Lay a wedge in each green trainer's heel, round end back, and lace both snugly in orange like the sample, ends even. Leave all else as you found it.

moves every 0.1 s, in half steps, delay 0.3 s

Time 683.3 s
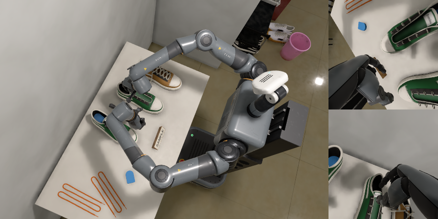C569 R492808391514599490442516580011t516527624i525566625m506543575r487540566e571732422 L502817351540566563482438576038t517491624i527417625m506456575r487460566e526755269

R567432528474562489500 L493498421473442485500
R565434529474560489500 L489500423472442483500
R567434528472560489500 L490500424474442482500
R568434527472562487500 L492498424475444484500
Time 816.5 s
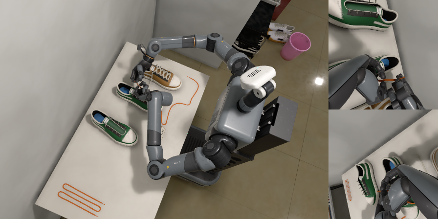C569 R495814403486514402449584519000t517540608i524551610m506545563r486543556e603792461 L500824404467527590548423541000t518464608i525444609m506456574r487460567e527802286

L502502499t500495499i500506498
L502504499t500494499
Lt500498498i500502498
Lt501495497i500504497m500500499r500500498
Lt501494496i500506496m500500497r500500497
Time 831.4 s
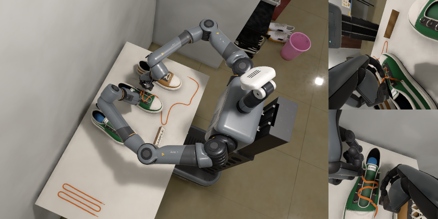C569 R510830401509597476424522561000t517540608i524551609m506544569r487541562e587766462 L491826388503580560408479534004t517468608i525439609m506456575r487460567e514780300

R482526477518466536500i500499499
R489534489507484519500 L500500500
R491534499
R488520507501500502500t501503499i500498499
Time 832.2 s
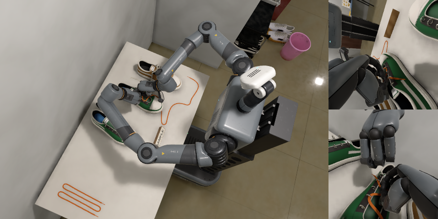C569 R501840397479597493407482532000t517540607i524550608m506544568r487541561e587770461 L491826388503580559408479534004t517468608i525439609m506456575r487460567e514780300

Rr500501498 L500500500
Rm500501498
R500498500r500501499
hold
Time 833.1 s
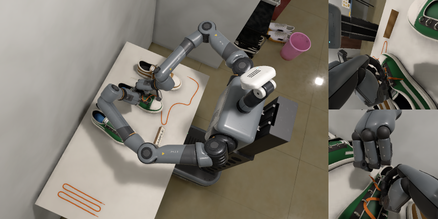C569 R500839398479597493407482532000t517540607i524550608m506545564r486543556e587770461 L490828388505580559409479536004t517468608i525439609m506456575r487460567e515781301

L498530501
L500524506500502500500
L502522510
L502518512
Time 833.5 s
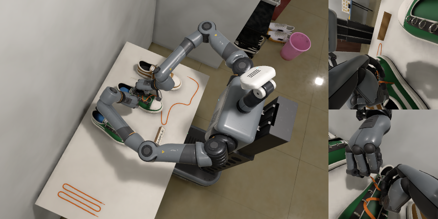C569 R500839398479597493407482532000t517540607i524550608m506545564r486543556e587769461 L489836387507581558410480539004t517468608i525439609m506456575r487460567e515783304

L502514510
L500508506
hold
hold
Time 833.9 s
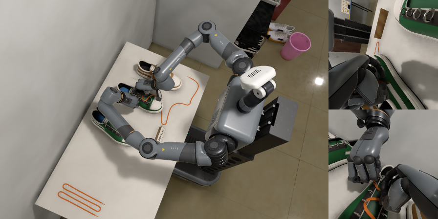C569 R500839398479597493407482532000t517540607i524550608m506545564r486543556e587770461 L490840389508581558410480540004t517468608i525439609m506456575r487460567e516784307

hold
Lt500494500i500504500
hold
Li500505500
Lt500497500i499505500
Lt500497500i500505500
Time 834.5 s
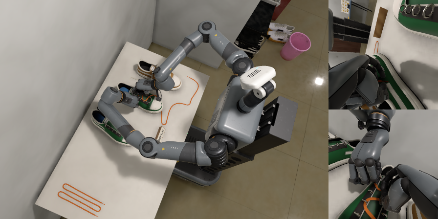C569 R500839398479597493407482532000t517540607i524550608m506545564r486543556e587770461 L490841389507581558410480540001t517466608i525441609m506456575r487460567e516784307

Lt500497500i500505500
R503490501498500501500 Lt500496500i500505500
R507474502497502499500 Lt500496499i500505499
R513466501492508501500 L499496498503504503500t500495499i499505498
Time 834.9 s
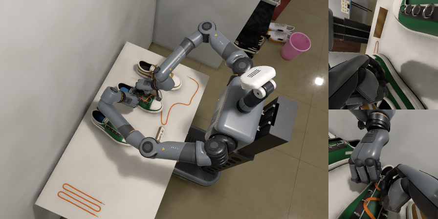C569 R500839398479597493407482532000t517540607i524550608m506545564r486543556e587770461 L490841389507581558410480540000t517461608i524447609m506456575r487460567e516784307

R518468497484514502500 L495488493507510508500t500498499i500502499
R524476495475522503500 L489482489515518516500t501496497i500504497m500500499r500500499
R528480494469528503500 L486484491525526525500t501494496i500506496m500500497r500500497
R531484492465530505500 L484486493529530530500
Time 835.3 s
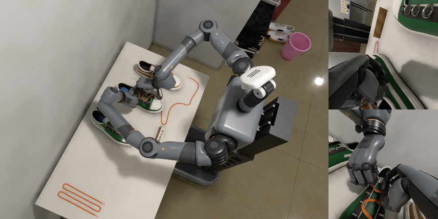C569 R502833398477597487409484539000t517540607i524550608m506545564r486543556e590767463 L489840388507580560412476542000t517460609i524449610m506456575r487460567e516784306

R531486492465530505500 L485484495529532532500m500500497r500500497
R523488493473524502500 L487482499530534533500m500500497r500500497
R511494496487512501500t501501499i500498499m500500501r500500501 L487480501532534533500m500500497r500500497
Rm500499502r500499502 L488476502531534531500m500500497r500500497
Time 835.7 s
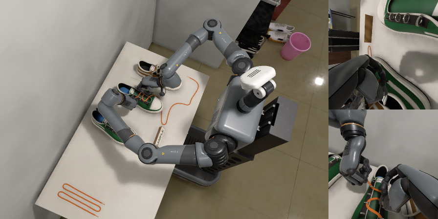C569 R507829396471591472419491558000t517540607i524550608m506545564r486543556e596770466 L486836388506570571427454551000t517460608i524450609m506456572r487460564e515783297

Ri500499499m500499503r500499503 L488476502531534531500m500500497r500500497
Rm500499503r500499503 L491476505530534533500m500500497
L495474508530532533500m500500497r500499497
Rm500500502 L497472510531532531500m500500497
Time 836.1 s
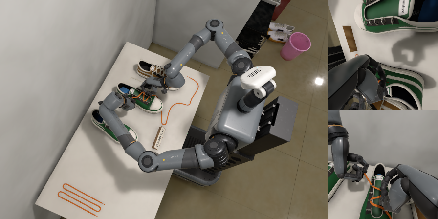C569 R509828395467588467424496565000t517540607i524550609m506545565r487542558e597771466 L484831388511553584456427552000t517460608i524450609m506456568r487459560e516783289

Rr500500501 L499472509531534531500
R500500500 L501476513532534533500m500499498r500499499
L501476514532534533500
L503476514531534531500r500499499
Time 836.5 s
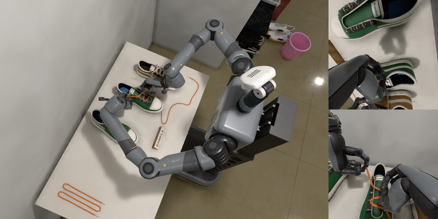C569 R510828395467588467424496565000t517540607i524551608m506544568r487542560e597771466 L483825390522537590488409540000t517460608i524450609m506456565r487459557e517784283

L504478516531534531500
L504478516532532533500
L504480516530532533500
L507480517530534533500
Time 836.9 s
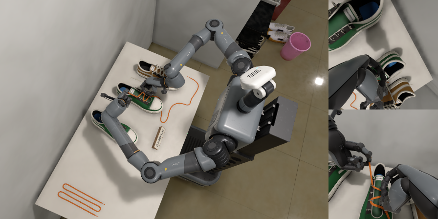C569 R509828395468588467424496564000t517540607i524551608m506544568r487542561e597771466 L484818394541522589522403514000t517460608i524450609m506455563r486457556e520788281

L507482519532534533500
Rt500501499 L505486513525526525500
L502492506513512512500
Ri500499499 L501498502
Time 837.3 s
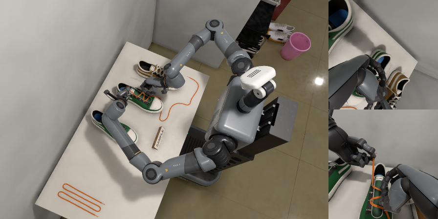C569 R509828395468589467424496564000t517540607i524551608m506544569r487542561e597771466 L486814397556515582543411488000t517460608i524450609m506455563r486457556e522793282

hold
hold
R495496504482516503500t501500500i500500499m500500501r500499501
R490494506464532506500t501497500i501504500m500500503r500499503
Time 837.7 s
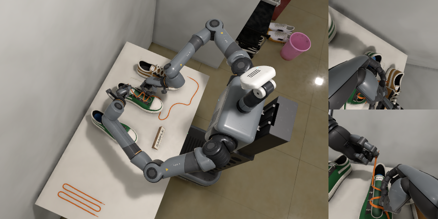C569 R509828395468589467424496564000t516539607i524551608m506544569r487542561e597771466 L486813398561513578549416476000t517460608i524450609m506455563r486457556e522794283

R486492508459538505500t501493501i501509501m500500505r500499505
R488492507459536505500t500493501i501509501m500500505r500499505
R488492507457536506500
R487492505457538506500t500498500m500500502
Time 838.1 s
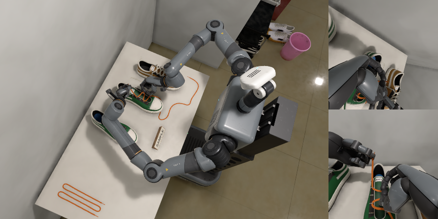C569 R507827396458579456437509577000t517537607i525554608m506544571r487541564e599774466 L486813398561513578549416476000t517460608i524450609m506455563r486457556e522794283

R487492505459538505500
R489494504459536505500
R489494504459536505500
R488492502457538506500
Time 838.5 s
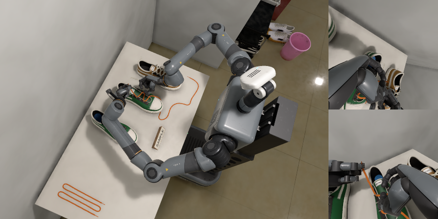C569 R504825397443564448456530585004t517532607i525561609m506544575r487540567e602781465 L486813398561513578549416476000t517460608i524450609m506455563r486457556e522794283

R486492503457538506500
R488492502459536505500
R487492501459536505500
R487492501461534504500
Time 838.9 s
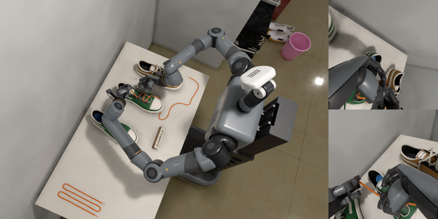C569 R501822398424542450480559578004t517532607i525561609m506544575r487540567e604788463 L486813398561513578549416476000t517460608i524450609m506455563r486457556e522794283

R492496501475522503500
hold
hold
hold
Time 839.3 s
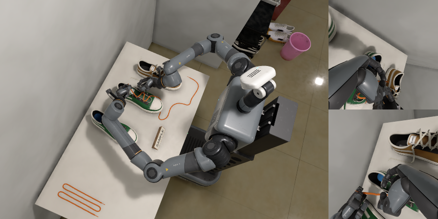C569 R498820399413528459494577564004t517532607i525561609m506544575r487540567e605795460 L486813398561513578549416476000t517460608i524450609m506455563r486457556e522794283

R488502492
R475506484
R469508482
R473508485
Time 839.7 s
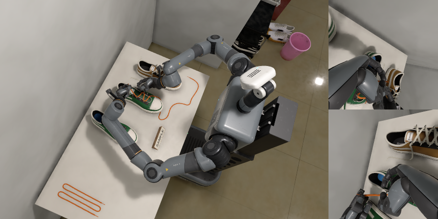C569 R497820399412527460495577563004t517532607i525561609m506544575r487540567e604795459 L486813398561513578549416476000t517460608i524450609m506455563r486457556e522794283

R476506488
R479506491
R489504494
hold
